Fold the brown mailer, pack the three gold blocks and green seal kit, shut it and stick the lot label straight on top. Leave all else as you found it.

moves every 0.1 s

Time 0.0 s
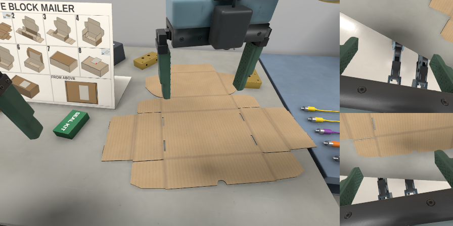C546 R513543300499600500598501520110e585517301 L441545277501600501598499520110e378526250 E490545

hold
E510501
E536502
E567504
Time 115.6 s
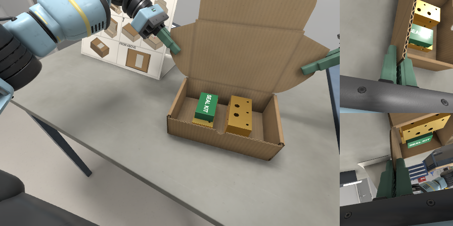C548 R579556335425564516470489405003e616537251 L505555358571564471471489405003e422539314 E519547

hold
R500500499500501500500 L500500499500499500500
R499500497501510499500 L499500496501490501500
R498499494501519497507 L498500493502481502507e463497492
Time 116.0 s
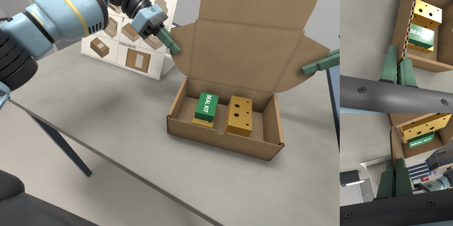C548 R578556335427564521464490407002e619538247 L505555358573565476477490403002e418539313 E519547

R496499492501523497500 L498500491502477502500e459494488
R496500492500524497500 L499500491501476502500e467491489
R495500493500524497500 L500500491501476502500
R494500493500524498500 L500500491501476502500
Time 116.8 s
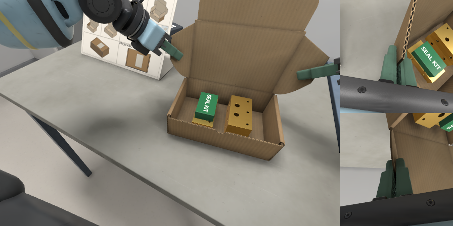C548 R573556329465567565411497455003e632529227 L506554350566567534548497412003e398529305 E519547

R492501496501524498500e494482505 L504501492501476501500
R492501497502524498500 L504501492502476500500
R491503495506524498500 L504503491505476499500
R490504494509525497500 L504504489508475497500e524492508
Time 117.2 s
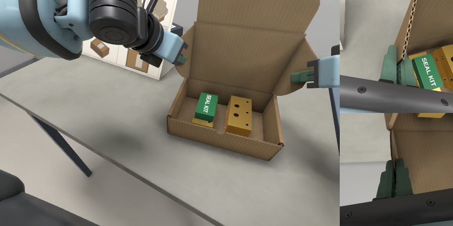C548 R570557326492564577401500490003e629524230 L508555346550564559576501435003e404524307 E519547

R490504494510525498500 L504504489509475496500e530492509
R490504495509524499500 L504504489508476495500
R490505495509524501500 L505504490507476495500
R490505495509523502500e474498534 L505505490506477494500
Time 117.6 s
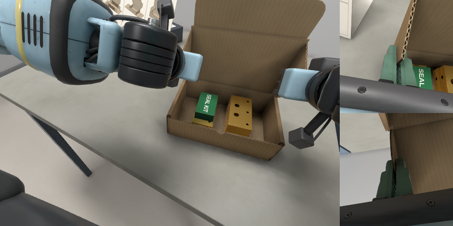C548 R565558323523551583404500527003e621524242 L510557341528551581595500468003e419522311 E519547

R491506495508518502500 L503505491506482494500
R493506495508511501500 L501506492506489494500
R495508495507505500500 L500507493506495496500
R497508495506501499500 L499507494505498497500
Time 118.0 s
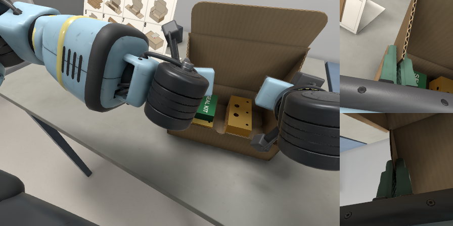C548 R563560321539539583411493545003e613525251 L510559338516539591599494486003e430525313 E519547

R498509495505500498500e499504503 L498508495505500498500
R498510496505500499500e498501503 L498509495505501498500
R498510497505500499500e496500504 L498509496505500498500
R498510497505499499500e495500504 L499509496505500498500
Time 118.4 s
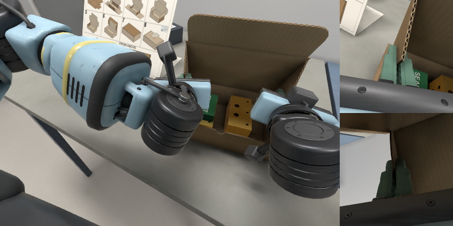C548 R562563319540529587411491544003e612526253 L510562336517529594598492485003e432527314 E519547

Re497500502 L499507498502500498500
R499505500500500500500 L500505499
hold
hold
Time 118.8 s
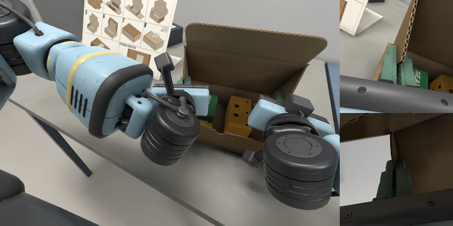C548 R562564318540525588411490544003e611526254 L510563335517525595598490485003e433529314 E519547

R500503501498498500490e502495497 L500502501499500501523
R501503501497496499500e503491494 L499501498497500501500
R501503501497495497500e504490493 L491495484486500505500e491489498
R502504500497494497500e504490492 L482486471475500509500e482480495
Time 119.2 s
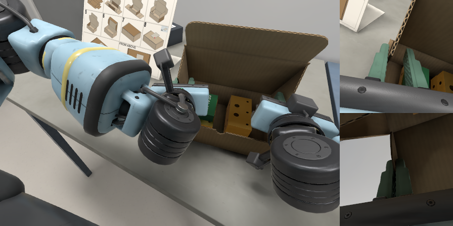C548 R562564318537525590408493540002e612522252 L508562332517534593599492485026e432527314 E519547

R502503501497494497500 L478480474475503512500e473478493
R502503501497494497500 L476478488480508515500e466480490
R502503501497495497500 L475475509488516518500e454484486
R501503501498496497500 L476471527495522520531
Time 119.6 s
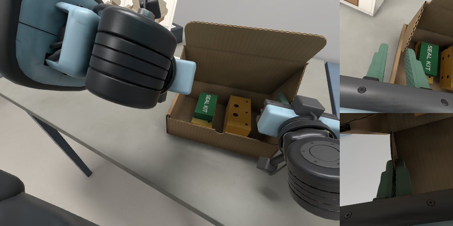C548 R562564318529525592405499531002e615519248 L498552326517562577596508473026e416518309 E519547

R502504501499498498500 L481469533498523521500
L492470531499524521500
L505473527499524520500
L513475523499524520500
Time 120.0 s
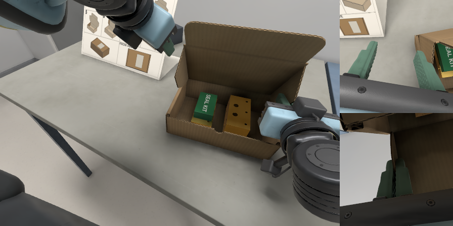C548 R563564318528525593404500529002e616519247 L494539339522570568573534441057e407515305 E519547

L521475519499525520500
L526476515500525520500e531482502
L529479508500524520500e536481501
L530482499500524521500e538481499
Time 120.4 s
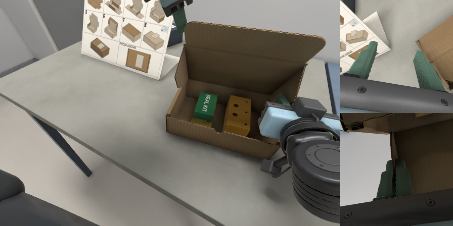C548 R563564318528525593404500529002e616519247 L505529346523578558534550420057e419508306 E519547

L532486486500525521500
L533489476499524520500
L531494469499523519500
L525500468500520516500
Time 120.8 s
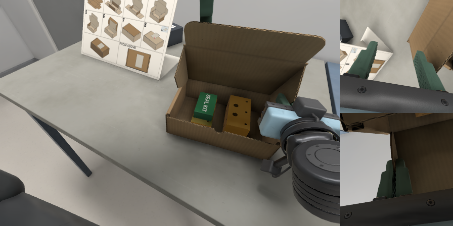C548 R563564318528525593404500529002e615519247 L519524336517585549487552415057e436501304 E519547

L514507473500512509500
L502513481e500498499
L497518486
L497522488
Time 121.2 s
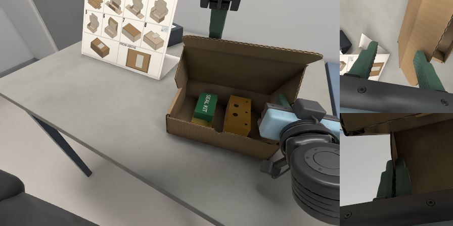C548 R563564317528523593404500529002e616520247 L521528327515586548474551418056e439500304 E519547

L498525492
L500526496499500500500
L501527500
R502502502 L502527502499500500496
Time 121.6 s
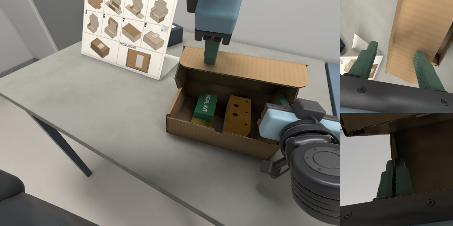C548 R563564318528523593404500529002e616520248 L521538325515586548474550418056e437504306 E519547

L502526503
L501523503
L500516502e498504502
L500508502
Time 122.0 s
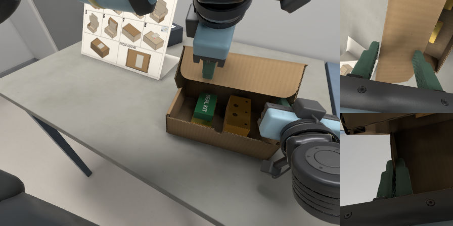C548 R563564318528524593404501528002e616520247 L521546325515587547473550417052e437507308 E519547

hold
hold
R502502502498501501524
hold
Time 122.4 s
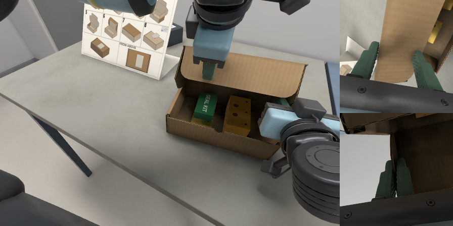C548 R563564318528525593404500529012e616520247 L521546325515587547473550417052e437507308 E519547

hold
hold
R498497492493500502500
R494491476482500506500e508488484
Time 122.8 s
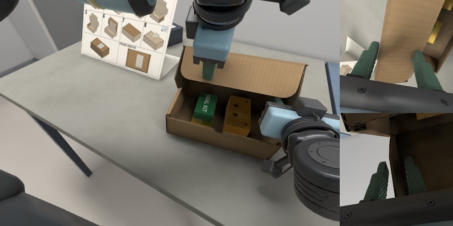C548 R563564316528530591404500529026e616518246 L521546325515587547473549417052e437507307 E519547

R495485465475500508500e513485475
R502484465474500508500
R517484473476500508500 L499507498501499499503
R535484483479500508500e527507457 L496516491501499499503
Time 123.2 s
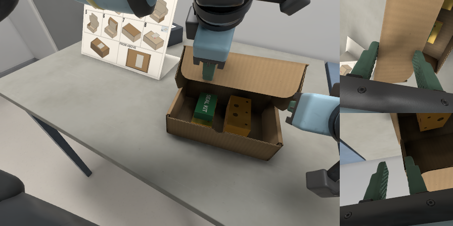C548 R564557303522564574404500528028e623512233 L522546325516586548474550418056e437507307 E519547

R550483489482501506500e527516457 L494524487500499500494
R555484490483501506500e519510460 L493528488499499501500
R539488494487500505500 L495528490
R517494498494500502500 L496527493
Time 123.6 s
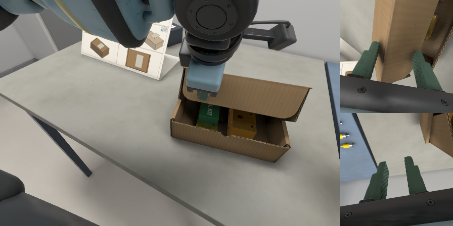C548 R584550299516581556404499529026e632517217 L519556319516586548474551418051e436510309 E519547

R504500501 L497526496
L497525498
L497522496500500500509
L496520492
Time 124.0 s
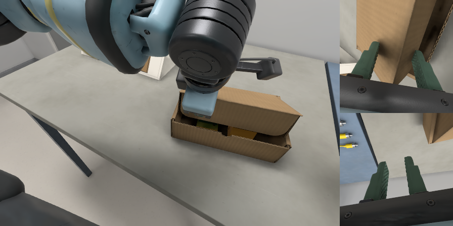C548 R585550299516582555404499529026e632517217 L518565316515586548474550418058e436514311 E519547

L496517490499499500514
L495517488e502503501
L496518489
L497521491
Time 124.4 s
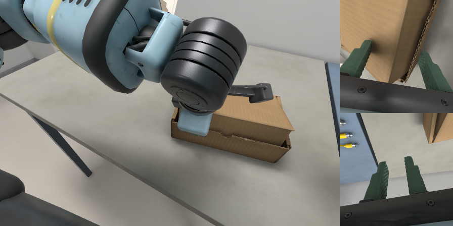C548 R585550299516582555404499529026e632517217 L517573311515586548475550417072e437516311 E519547

L498517495
L499516497
L499513498
L500507499
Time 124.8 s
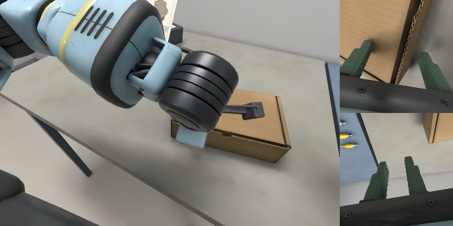C548 R585550299516582555404499529026e632517216 L516579310515587548474550417072e438520312 E519547

L500502500500500500500
hold
hold
R482496514502489506518 L496482488
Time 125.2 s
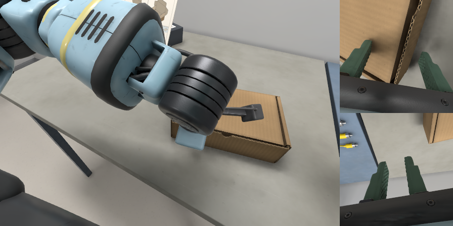C548 R585550299516582555404499529026e632517217 L516579310515586548475551418072e438520312 E519547

R464492527505478513500 L491463479500501500500
R458491531507474515500 L483458488503503498500e479475491
R458491532507474516500 L476465505505505496500
R457491532507474516500 L469476526507508494500
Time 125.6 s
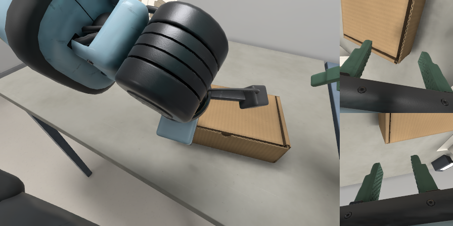C548 R568547311479576561403478494044e631522223 L509564306520584551472555421072e428512309 E519547

R457491532507474516500e493514525 L465486542509511493464
R457491532507474516500 L464491548511512493500
R457490532507474516500 L464492548511512492500
R458491532507474516500 L465492547511511492500e433529471
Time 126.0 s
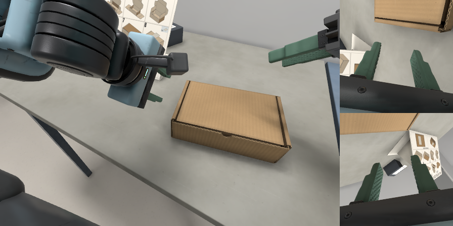C548 R550542325440561551420459456044e627529236 L494559325538572558467569436039e397522302 E519547

R457491532507474516500 L464491548511511492500e442526466
R458490530507475516500 L465491547510512492500e453525466
R462491528507477515500 L466492545510511492500e462522468
R475495518505485509500 L466492545511511492500e470518471
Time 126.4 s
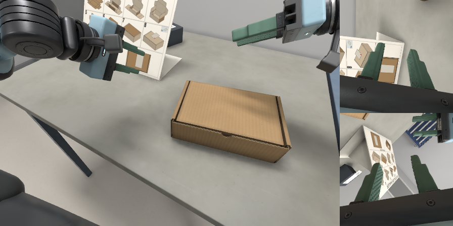C548 R532538338413540528454450427044e611541256 L478555345556557560466582454036e375533287 E519547

R491499506 L466492545511512493500
R500498500501500501500 L470491540510511493500
L475492534508509494500
L478494531507507495500
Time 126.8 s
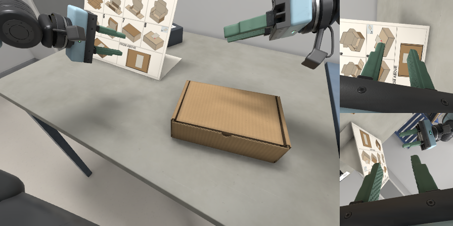C548 R529538340410536525459450424044e608543259 L464551363570542558469591471036e369538280 E519547

L486497520505504497500
L495499506
L500499500501501500500
hold
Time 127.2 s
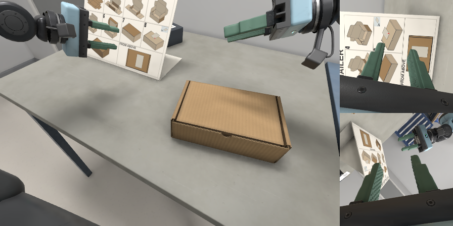C548 R529538340410536525459450424044e608543259 L460550368573538557470593477036e368539280 E519547

hold
hold
hold
L501500499
hold
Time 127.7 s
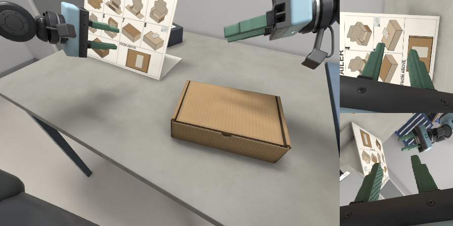C548 R530538340410537525458450424044e608543259 L460550368573538557470593477036e368539280 E519547

hold
hold
B503503500
B509509501
B515515501
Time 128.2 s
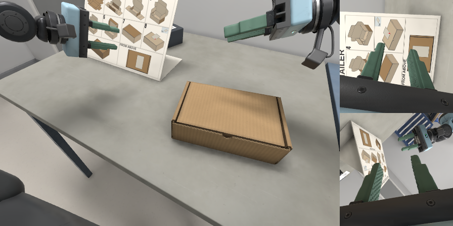C548 R529538340410536525459450424044e607543260 L460550368573538557470593477036e368539281 E519547

B520521502
B525526502
B529530502
B532533502
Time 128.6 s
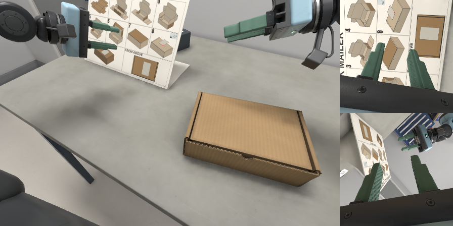C548 R529538340410536525458450424044e608543259 L460550367573538557470593477036e368539280 E519547

B533534502
B533534503
B531532503
B528529502
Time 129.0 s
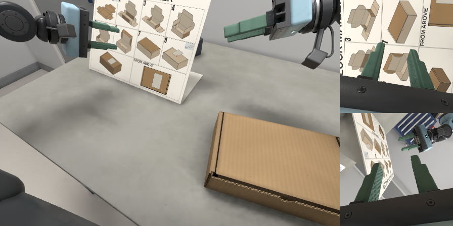C548 R529538340410537525458450424044e608543259 L460550367573538556470593477036e369539280 E519547

B524525501
B520521501
L501499498 B515515501
B508508501
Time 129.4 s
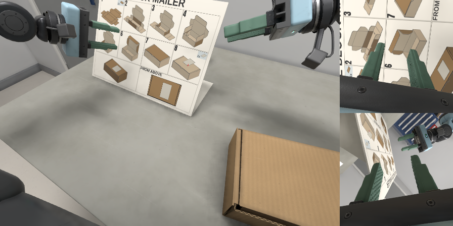C548 R530538339410537525458450424044e608543258 L460550367574538556470593477036e369539280 E519547

hold
hold
hold
hold
